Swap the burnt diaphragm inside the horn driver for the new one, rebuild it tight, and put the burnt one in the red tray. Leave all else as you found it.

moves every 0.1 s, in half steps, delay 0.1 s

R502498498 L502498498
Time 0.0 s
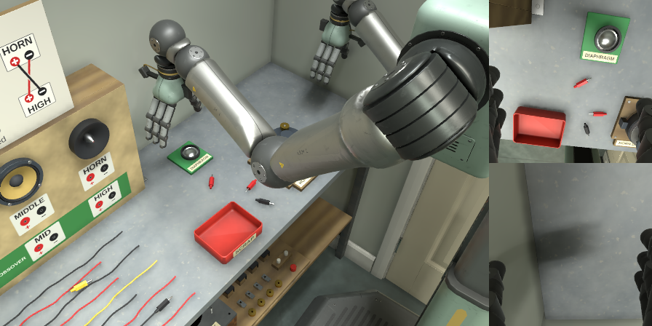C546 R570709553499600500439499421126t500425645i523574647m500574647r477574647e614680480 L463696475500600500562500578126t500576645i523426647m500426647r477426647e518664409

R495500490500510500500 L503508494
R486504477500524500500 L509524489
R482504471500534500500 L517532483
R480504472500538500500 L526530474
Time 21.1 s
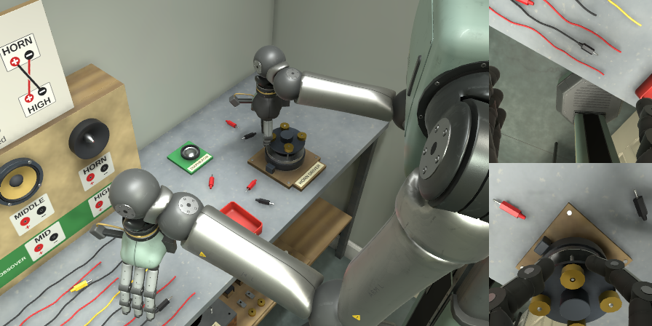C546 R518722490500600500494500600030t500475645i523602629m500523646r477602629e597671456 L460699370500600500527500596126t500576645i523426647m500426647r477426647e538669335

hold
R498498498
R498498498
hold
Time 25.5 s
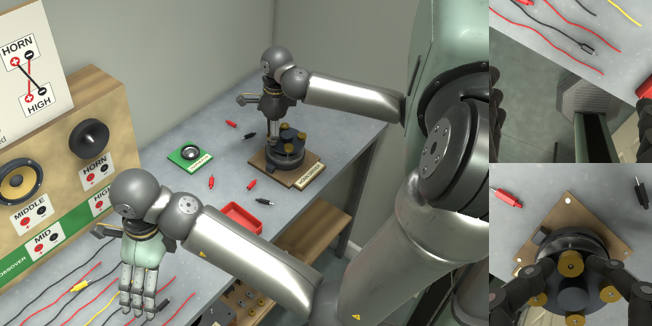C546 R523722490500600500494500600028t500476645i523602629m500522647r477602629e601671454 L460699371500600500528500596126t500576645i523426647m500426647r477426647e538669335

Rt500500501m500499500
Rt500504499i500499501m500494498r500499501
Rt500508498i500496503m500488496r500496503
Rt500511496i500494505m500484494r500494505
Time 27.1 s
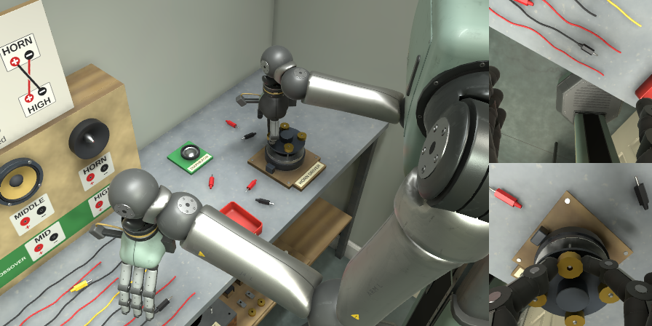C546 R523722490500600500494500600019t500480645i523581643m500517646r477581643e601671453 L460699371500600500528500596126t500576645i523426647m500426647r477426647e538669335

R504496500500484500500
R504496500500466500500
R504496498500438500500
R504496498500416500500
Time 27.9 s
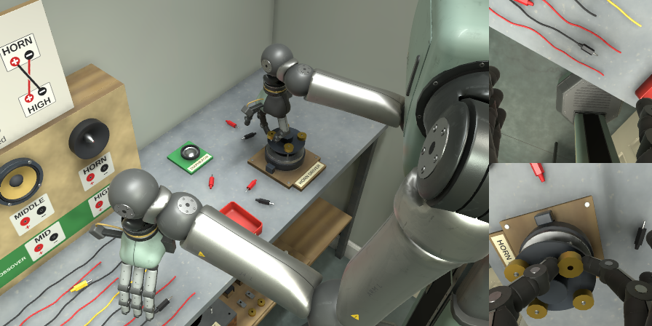C546 R523720490500600500437500577019t500481645i523578645m500517646r477578645e601671449 L460699371500600500528500596126t500576645i523426647m500426647r477426647e538669335

R497464538500508500500
R492476573500520500500t500508497m500485494
R490494593500526500500
R490512601500526500500
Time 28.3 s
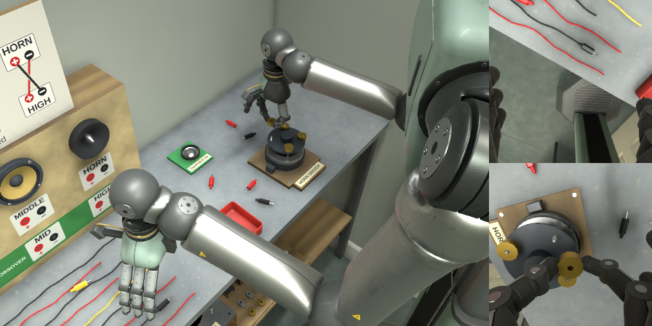C546 R522714498500600500440500580019t500481645i523578645m500517646r477578645e597671455 L460699370500600500528500596126t500576645i523426647m500426647r477426647e538668335

R492528599500526500500
R494542591502524500500
R495558579502524500500t500510497m500484494
R495570565502524502500
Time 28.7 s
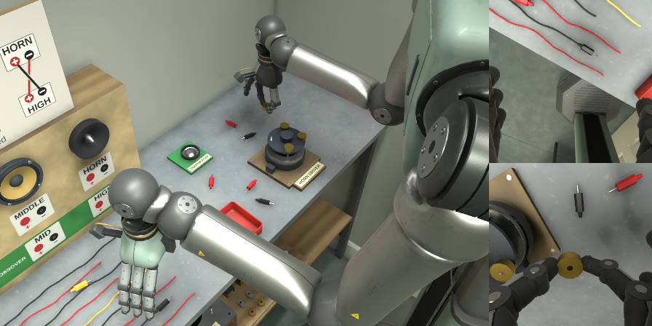C546 R520720520500600499456501590019t500480645i523578645m500517646r477578645e584670461 L460699371500600500528500596126t500576645i523426647m500426647r477426647e538668335

R496578545502526502500
R498574522502524500500
R501564508502516500500
R502546500
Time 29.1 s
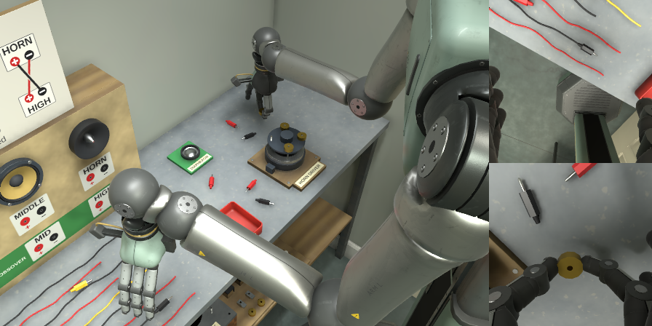C546 R519737531500600499474501597019t500480645i523578645m500517646r477578645e573668463 L460699371500600500528500596126t500576645i523426647m500426647r477426647e538668335

R502520496
R502504498t500509497m500485495
R502498498502500500500
Rm500486495
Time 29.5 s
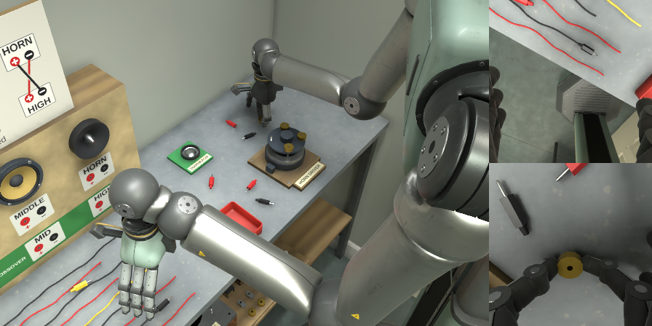C546 R519743531500600499476501597019t500480645i523578645m500517646r477578645e571667462 L460699371500600500528500596126t500576645i523426647m500426647r477426647e538668335

Rt500508497
Rt500507497m500488495
R502502498t500507498m500489496
R502506500
R502506500t500508497m500487495
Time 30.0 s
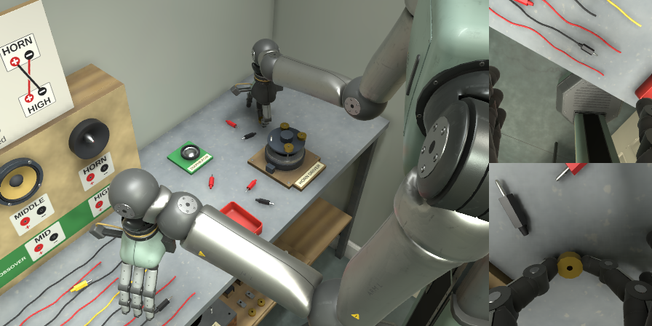C546 R519744531500600500477500597019t500480645i523578645m500517646r477578645e571667462 L460699371500600500528500596126t500576645i523426647m500426647r477426647e538668335

R502506498
R502506498
R502506498
R502498498t500509497m500485494
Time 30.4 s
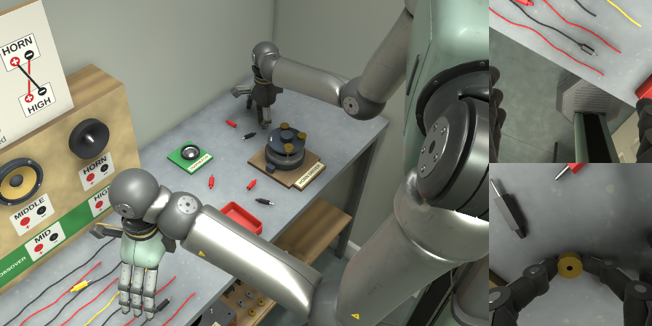C546 R519745531500600500477500597019t500480645i523578645m500517646r477578645e570667462 L460699371500600500528500596126t500576645i523426647m500426647r477426647e538668335

Rt500510497
hold
hold
hold
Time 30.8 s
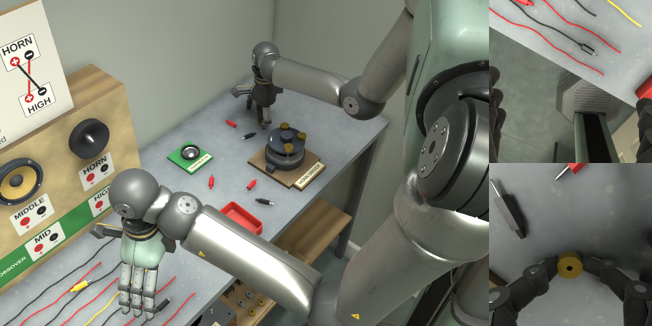C546 R519745531500600500477500597019t500480644i523578645m500517646r477578645e570667462 L460699371500600500528500596126t500576645i523426647m500426647r477426647e538668335

hold
R502496500t500508498m500488496
R502496500500498500500t500503499m500495498
Rt500499500m500501500
hold
Rt500499500
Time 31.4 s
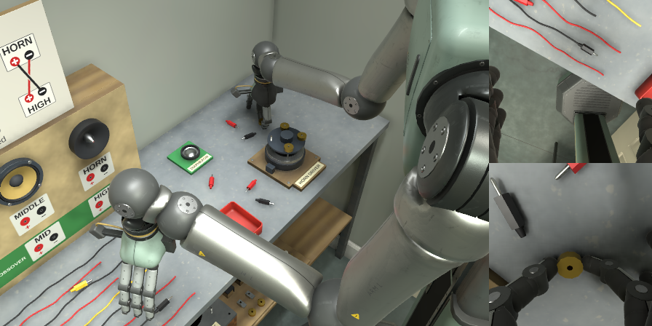C546 R519745531500600500476500597021t500479645i523578645m500518647r477578645e570667462 L460699371500600500528500596126t500576645i523426647m500426647r477426647e538668335

Rt500499500m500501500
Rt500497500i500502499m500503500r500502499
R500494498t500499500i500503499m500502500r500503499
R502476498502508502500t500496500m500504500
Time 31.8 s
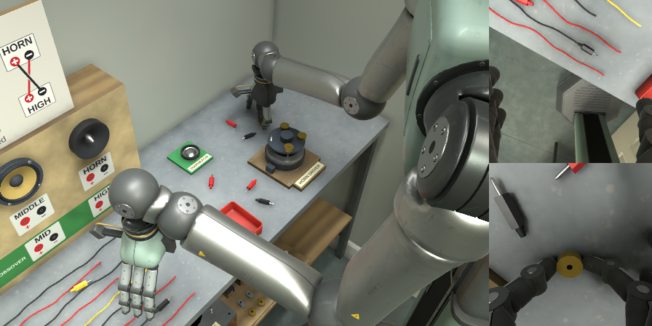C546 R519745531500600500476500597025t500477645i523578644m500520647r477578644e570667462 L460699371500600500528500596126t500576645i523426647m500426647r477426647e538668335

R504454496502520500500t500496500i500513493m500505500r500513493
R507430487500528500500i500516490r500516490
R514414479500532500500i500516490r500516490
R523412464500534500500i500513491r500513491
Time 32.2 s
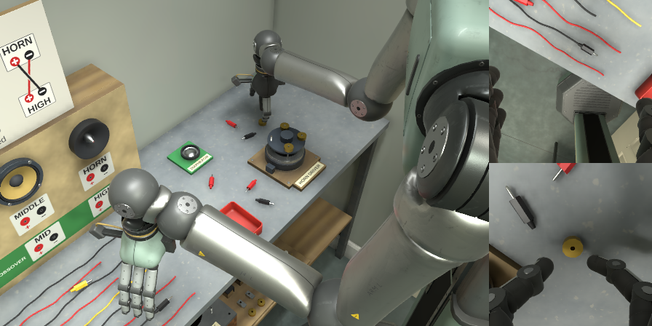C546 R520733530500600501492499600033t500474645i523591638m500525647r477591638e574668462 L460699371500600500528500596126t500576645i523426647m500426647r477426647e538668335

R532416449500534500500
R540428432498534500500i500505496r500505496
R548442422498534500500
R551458415498534500500
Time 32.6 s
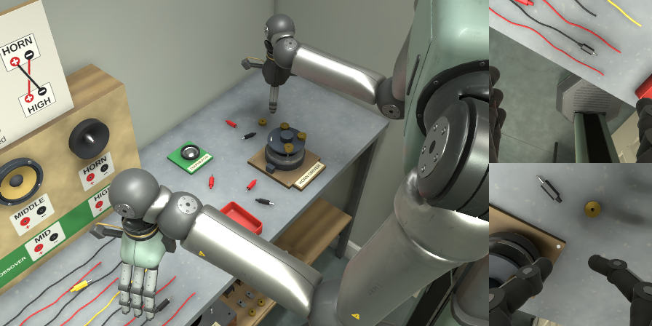C546 R527717518500600501517499598034t500473645i523601630m500525647r477601630e591669465 L460699371500600500528500596126t500576645i523426647m500426647r477426647e538668335

R555472413498534500500i500501499r500501499
R555486413498534498500
R551500419498534498500
R541514436498532500500
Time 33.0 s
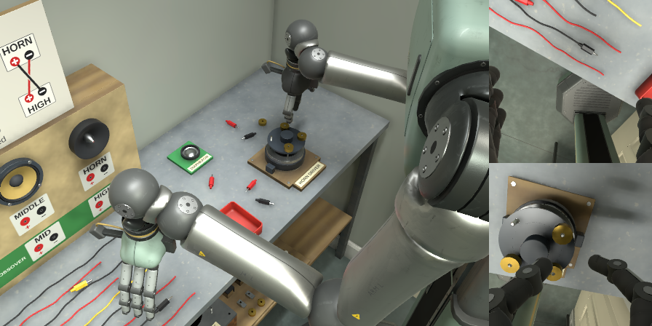C546 R538711500500600501542499591034t500473645i523602629m500525647r477602629e611667465 L460699371500600500528500596126t500576645i523426647m500426647r477426647e538668335

R528522455498528500500
R514516477500516500500
hold
R502500498
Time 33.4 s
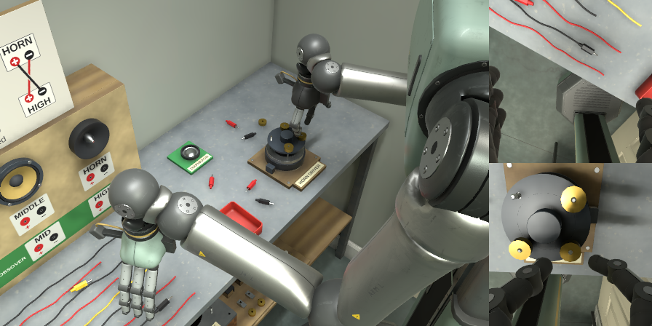C546 R543715492500600501556500583034t500473645i523602629m500525647r477602629e620666461 L460699371500600500528500596126t500576645i523426647m500426647r477426647e538668335

hold
R502500500
R502514498
R504530498498500498500
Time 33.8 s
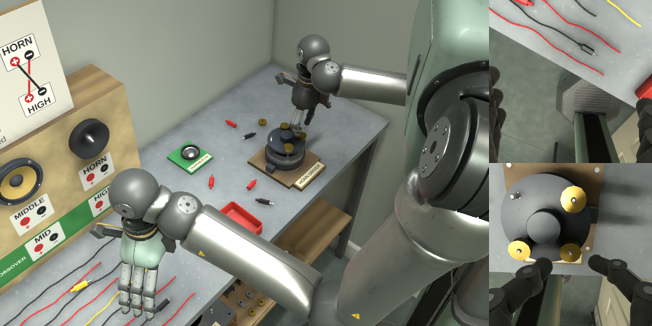C546 R543715492500600501556500583034t500473645i523602629m500525647r477602629e620666460 L460699371500600500528500596126t500576645i523426647m500426647r477426647e538668335

R504534498
R500528498
R500516498
hold
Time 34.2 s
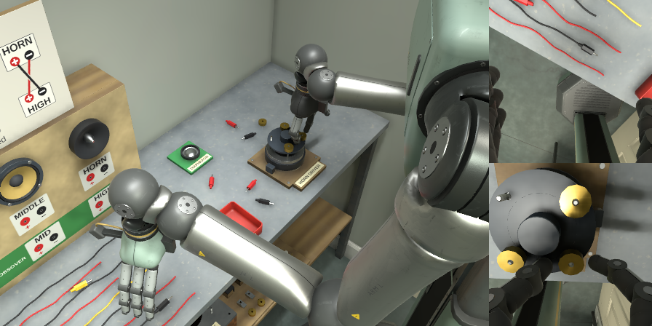C546 R543722491501600499556500583034t500473645i523602629m500525647r477602629e617667454 L460699371500600500528500596126t500576645i523426647m500426647r477426647e538668335

hold
Rt500501500m500498500
Rt500505500m500495500
hold
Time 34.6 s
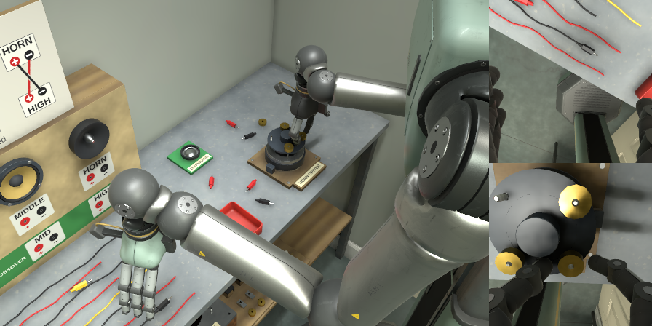C546 R544723492501600500556500583033t500473645i523602629m500525647r477602629e616668454 L460699371500600500528500596126t500576645i523426647m500426647r477426647e538668335

Rt500505500m500495500
Rt500505500m500495500
Rt500501500m500498500
Rt500506498i500497502m500490496r500498502
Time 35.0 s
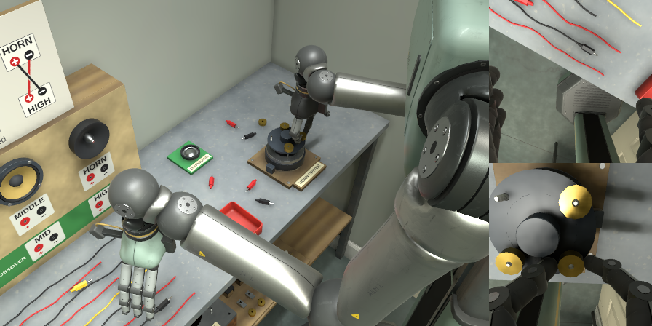C546 R544723492501600500556500583023t500479645i523602629m500520647r477602629e616668454 L460699371500600500528500596126t500576645i523426647m500426647r477426647e538668335

Rt500511495i500494505m500481492r500494505
Rt500510497i500494505m500484494
Rt500510496i500494505m500484494r500494505
Rt500512496i500494505m500481493r500494505
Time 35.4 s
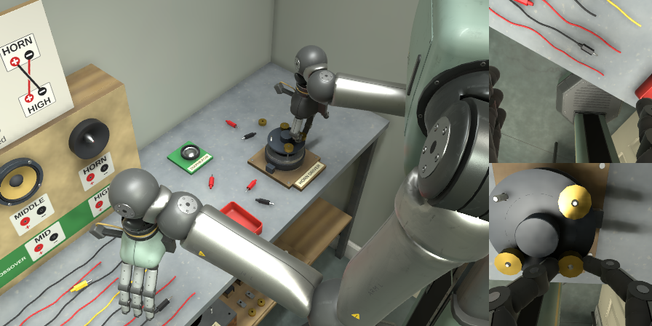C546 R544723492501600500556500583020t500480644i523597633m500518646r477598633e616668454 L460699371500600500528500596126t500576645i523426647m500426647r477426647e538668335

Rt500513495i500493505m500478491r500494505
Rt500515494i500493504m500476489r500493505
R502498498500498502500t500517493i500493504m500473487
R502498498500474502500i500493504m500473488
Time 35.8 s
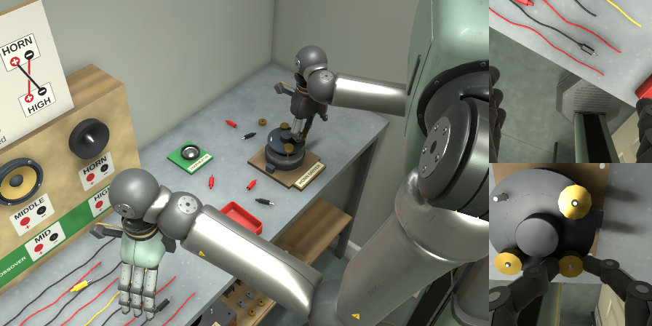C546 R544723492501600500556500583019t500481644i523589639m500518646r477591639e616668454 L460699371500600500528500596126t500576645i523426647m500426647r477426647e538668335

R502496498500442500500i500493504r500497502
R502496498500418500500t500515494i500493504m500476490r500497502
R502498498500412500500t500513495i500494503m500479491
R502498498500440500500t500514494i500495502m500477490
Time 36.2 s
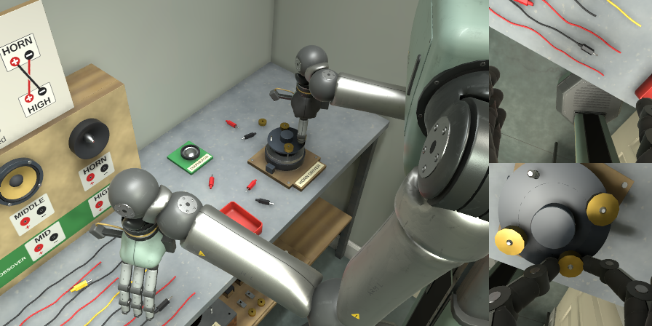C546 R544723492500600500512500599018t500481644i523582643m500517646r477587641e616668449 L460699371500600500528500596126t500576645i523426647m500426647r477426647e538668335

Rt500516494m500475489
R502498498500496500500t500514494m500477490
Rt500516494m500475489
Rt500511496m500482493
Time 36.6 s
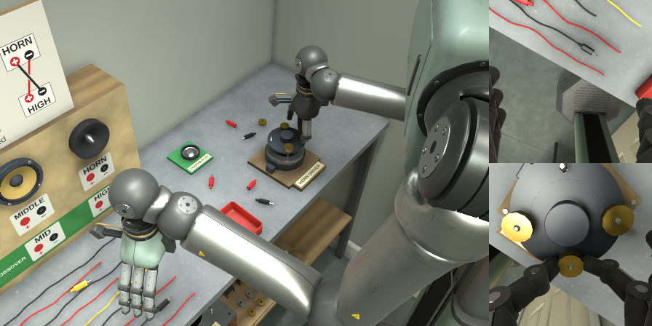C546 R544723492501600500493500600018t500481644i523578645m500517646r477586642e616668447 L460699371500600500528500596126t500576645i523426647m500426647r477426647e538668335

Rt500504499m500493498
Rt500499500m500500501
Rm500501500
Rt500499500
Rt500499500m500500499
Rt500497500m500502499
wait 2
Ri500506497m500502500r500504497
R500498500t500499500i500513493r500508494
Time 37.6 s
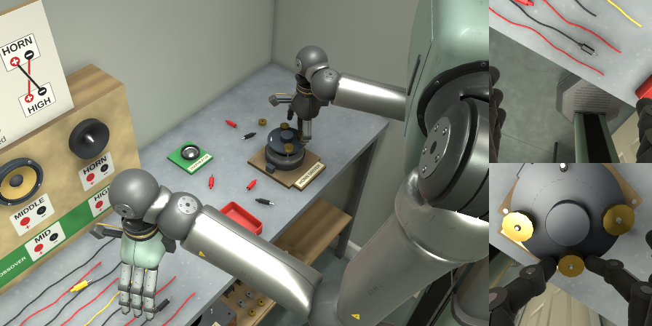C546 R544723491501600500494500600027t500477644i523578645m500522646r477586642e616668447 L460699371500600500528500596126t500576645i523426647m500426647r477426647e538668335

R488496499t500499500i500514492r500509494
R474494498t500499500i500514492r500511492
R475496510i500511492m500501501r500510492
R490498525i500510493
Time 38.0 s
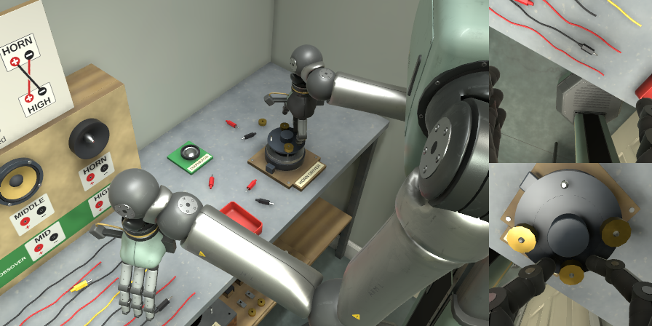C546 R540722492501600500494500600029t500476644i523593636m500523646r477597634e614669449 L460699371500600500528500596126t500576645i523426647m500426647r477426647e538668335

R530498524t500499500i500507494
R565498507i500505496r500504496
R562500477e548486472
R530500451t500507499i500503497e543486490
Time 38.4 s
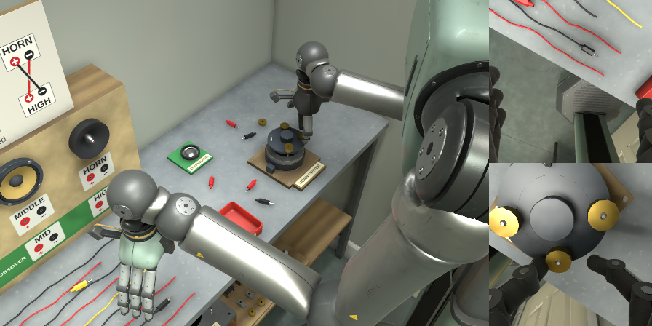C546 R548722493500600500494500600034t500472645i523600631m500524647r477600632e618668445 L460699370500600500527500596126t500576645i523426647m500426647r477426647e538668335

R476500456t500504500r500503498
R437500485t500501500
R436498525m500496499r500504497
R471500557m500491498r500502498
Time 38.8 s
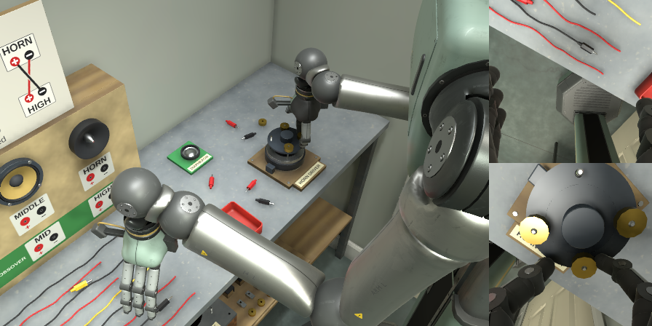C546 R541722489501600500494500600036t500475645i523600631m500529648r477601630e617668449 L461699371500600500528500596126t500576645i523426647m500426647r477426647e538668335

R528496548m500496499
R576496516t500501500m500499500
R574498472t500506499r500502498
R539498437t500511498
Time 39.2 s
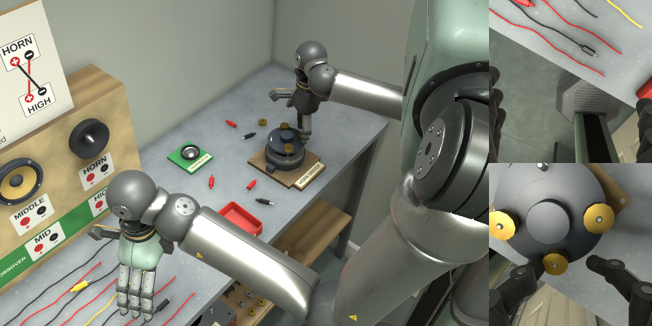C546 R548722493500600500494500600035t500471646i523600631m500523647r477601631e618668445 L460699370500600500527500596126t500576645i523426647m500426647r477426647e538668335

R473500442t500505499
R428502478
R428498530
R461500563m500487498
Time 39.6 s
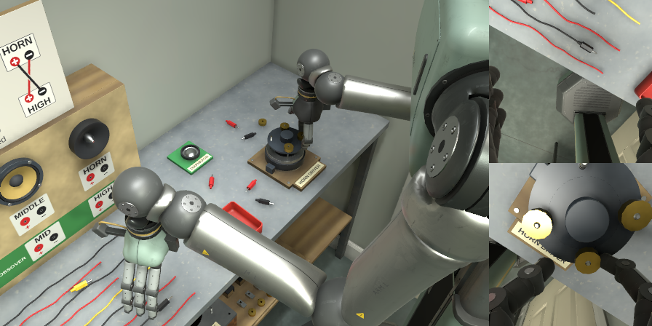C546 R542722488500600500494500600039t500475645i523600631m500532648r477601631e619667449 L461698371499600500528500596126t500576645i523426647m500426647r477426647e538668335

R525498556
R576496518m500498499
R574496472
R539498439t500510498m500501500
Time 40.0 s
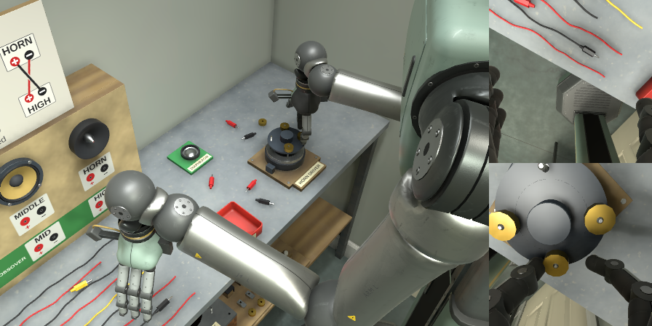C546 R546722495501600499494501600036t500469646i523600631m500522646r477601631e614669446 L459699370500600500527500596126t500576645i523426647m500426647r477426647e538668335

R475500442t500505499
R428500480t500502500
R426498530
R451498562t500499500m500489498
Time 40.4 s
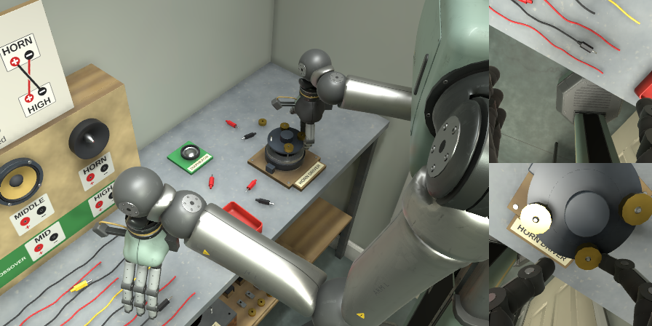C546 R540722490500600500495500600035t500475645i523600631m500529647r477601630e615668450 L461698371499600500528500596126t500576645i523426647m500426647r477426647e538668335

R523498556m500494499
R576496520m500498500
R576498470t500505499e557486463
R541498436t500511498e559482485
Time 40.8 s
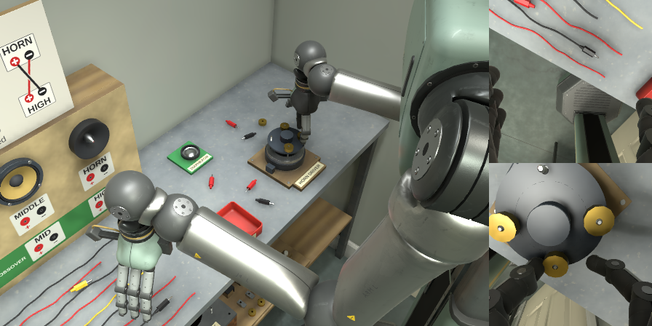C546 R546722495501600499494501600037t500468646i523600631m500523647r477601630e614669446 L459699370500600500527500596126t500576645i523426647m500426647r477426647e538668335

R475500444t500506499e516494523
R428502480t500502500
R426500530
R453498562m500489498
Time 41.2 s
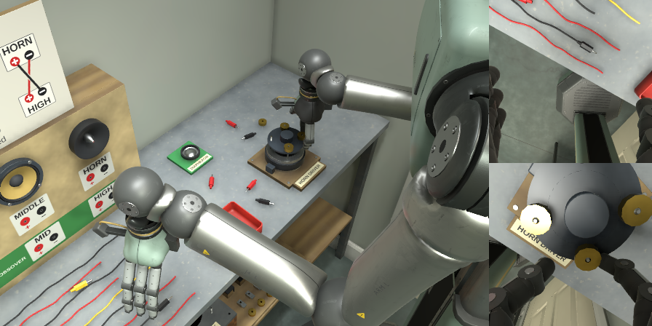C546 R540722490500600500494500600035t500475645i523600631m500528648r477601630e615668450 L461698371500600500528500596126t500576645i523426647m500426647r477426647e538668335

R523498554
R576496518m500498500
R576496472
R543498438t500510498
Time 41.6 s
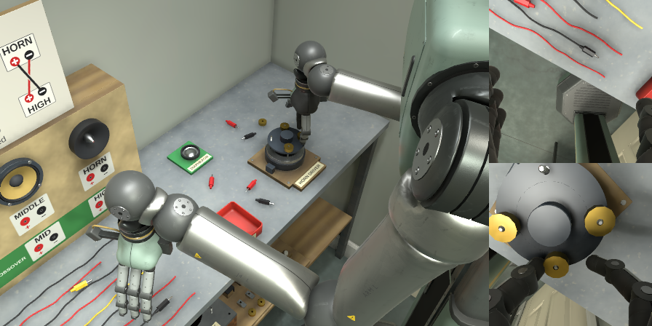C546 R546722495501600499494501600037t500468646i523600631m500523647r477601630e614669446 L459699370500600500527500596126t500576645i523426647m500426647r477426647e538668335

R475502442t500505499
R426502478
R426498532t500501500m500499499
R449498563t500499500
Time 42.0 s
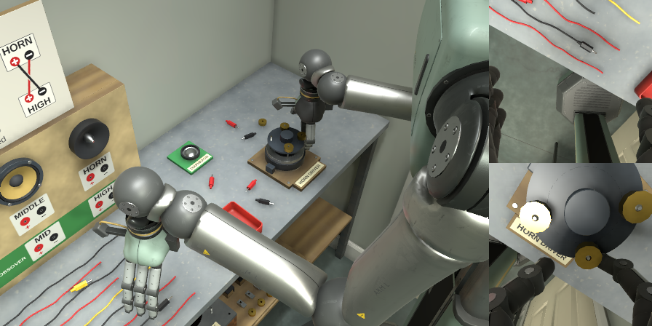C546 R543722488500600500495500600039t500475645i523600631m500532648r477602630e619667448 L462698371499600500528500596126t500576645i523426647m500426647r477426647e538668336

R521498554
R574496518
R576498470t500505499
R545498438t500511498
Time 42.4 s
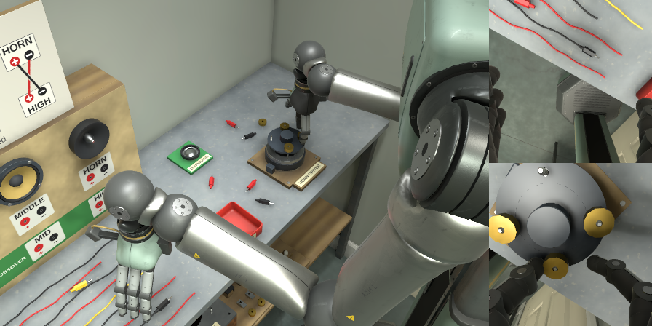C546 R548722493501600500494500600035t500470646i523600631m500524646r477602630e617668443 L459699370500600500527500596126t500576645i523426647m500426647r477426647e538668335

R477500444t500506499
R426502478t500502500
R433500514m500499500
R458498528m500489499
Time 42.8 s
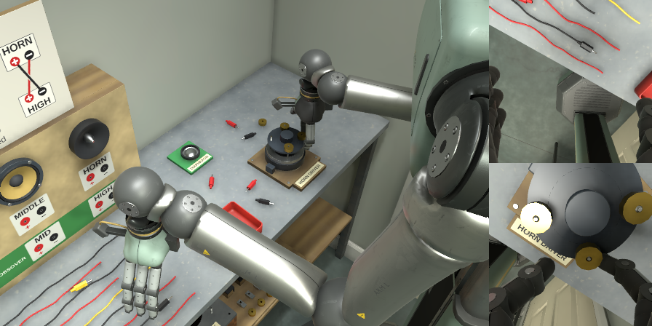C546 R542722488500600500495500600040t500475645i523600631m500534648r477602630e619667447 L462698371499600500528500596126t500576645i523426647m500426647r477426647e538668335

R494498523m500491499
Rm500497500
hold
Rm500501500
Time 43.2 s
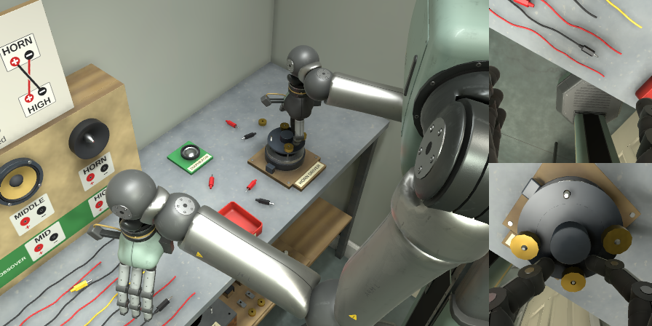C546 R539722491501600500494500600029t500475645i523601631m500522647r477602630e613669448 L460699370500600500527500596126t500576645i523426647m500426647r477426647e538668335

hold
hold
R496500500
R496498502
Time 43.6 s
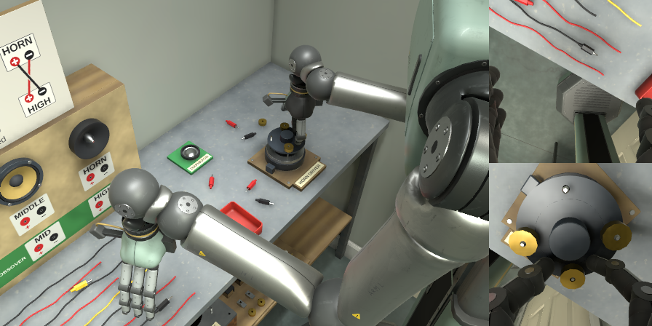C546 R540722491501600500494500600030t500475645i523601631m500523647r477602630e614669448 L460699371500600500528500596126t500576645i523426647m500426647r477426647e538668335

R500498502
hold
hold
hold
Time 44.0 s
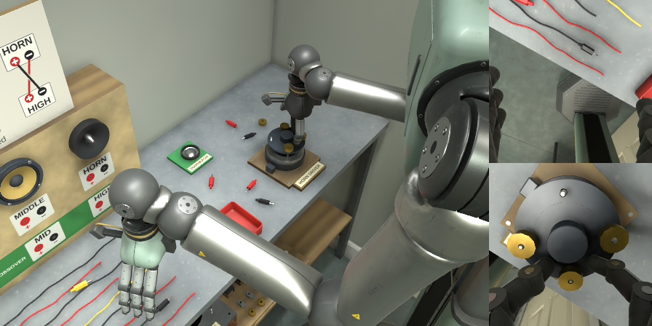C546 R539722492500600500494500600030t500475645i523601631m500523647r477602630e613669448 L460699371500600500528500596126t500576645i523426647m500426647r477426647e538668335

R495498516
R499496534502500502500
R537498529
R571498506
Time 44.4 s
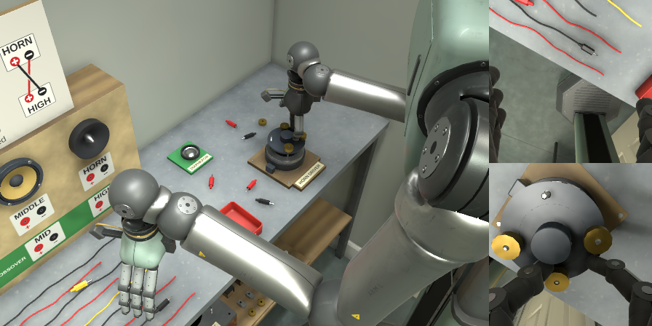C546 R539722496500600500493500600033t500472646i523601631m500523647r477602630e611669449 L460699371500600500527500596126t500576645i523426647m500426647r477426647e538668335

R570500468e558484469
R531500435t500511498
R469502444t500505499
R428500484t500502499
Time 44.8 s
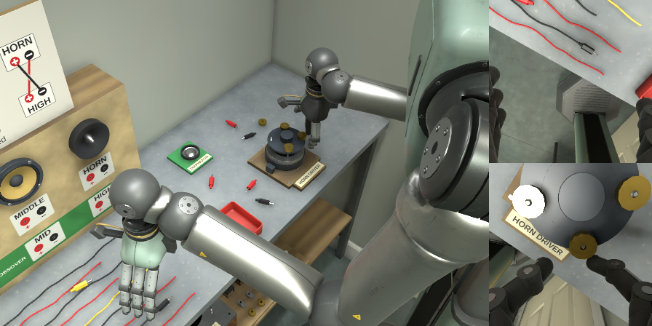C546 R548722487500600501494499600031t500474645i523601631m500524647r477602630e621666442 L461698370500600500528500596126t500576645i523426647m500426647r477426647e538668335

R429496534
R467500565t500499500m500487498
R532498551m500495499
R575496512
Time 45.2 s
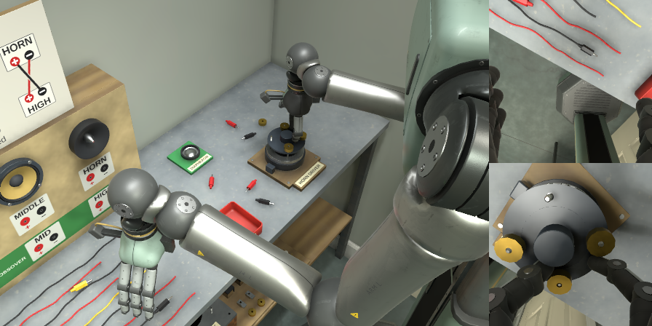C546 R539722496500600500494500600033t500472645i523601631m500524647r477602630e612669449 L459699371500600500527500596126t500576645i523426647m500426647r477426647e538668335

R572498468t500506499
R533498437t500510498m500501500
R469500444t500505499
R426500482t500502500
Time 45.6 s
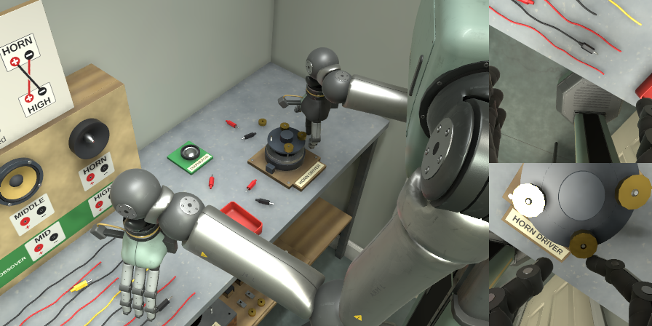C546 R548722487499600501494499600031t500474645i523601631m500523646r477602630e621666441 L461698370499600500528500596126t500576645i523426647m500426647r477426647e538668335

R427498534
R465500565m500487498
R532498551m500494499
R578496516t500501500m500498500
